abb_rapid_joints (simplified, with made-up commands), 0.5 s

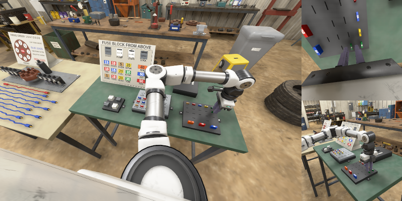R joints -18 95 89 103 85 90 6, 661 -276 50, 1 0 -100, 100 -1 1, 20. Torso joints 635. Base. Camera 245 18 541, 62 15 -77, 23 -97 0
MoveAbsJ [-18.2,95.5,88.7,102.9,84.8,90.1,5.8], v10, fine, tool0;
g_MoveTo 19.9;
Set_torso [634.6];
Set_base [0.0,0.0,0.0];

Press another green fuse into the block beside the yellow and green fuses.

MoveAbsJ [-18.3,94.6,89.8,103.2,85.9,89.2,5.7], v20, fine, tool0;
Set_base [0.0,-0.1,0.0];
